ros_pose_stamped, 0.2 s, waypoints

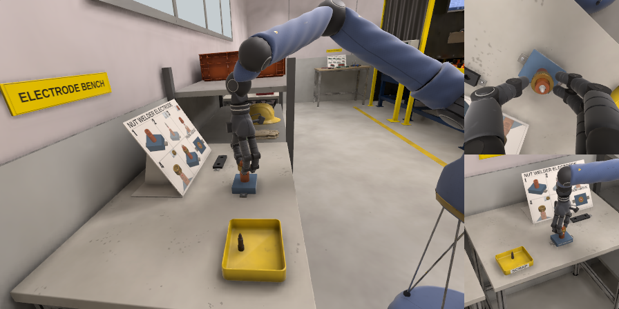R 841 -120 86, 0 0 -100, -43 90 0, 48, tips 0 -36 176, 15 35 178, -15 34 178. Base. Camera 813 608 425, 8 -92 -38, -100 -6 -8
pose: {position: {x: 0.8408, y: -0.1199, z: 0.0861}, orientation: {x: 0.219, y: -0.976, z: -0.001, w: 0.001}}
gripper: {position: 0.0477}
thumb: {thumb_x: 0.0000, thumb_y: -0.0356, thumb_z: 0.1764}
index: {index_x: 0.0152, index_y: 0.0350, index_z: 0.1776}
middle: {middle_x: -0.0152, middle_y: 0.0341, middle_z: 0.1777}
base: {forward: 0.0000, left: 0.0000, turn_left: 0.000}

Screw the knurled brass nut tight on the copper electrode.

pose: {position: {x: 0.8418, y: -0.1185, z: 0.0855}, orientation: {x: 0.421, y: -0.907, z: -0.003, w: -0.003}}
gripper: {position: 0.0485}
thumb: {thumb_x: 0.0000, thumb_y: -0.0363, thumb_z: 0.1767}
index: {index_x: 0.0152, index_y: 0.0349, index_z: 0.1776}
middle: {middle_x: -0.0152, middle_y: 0.0342, middle_z: 0.1776}
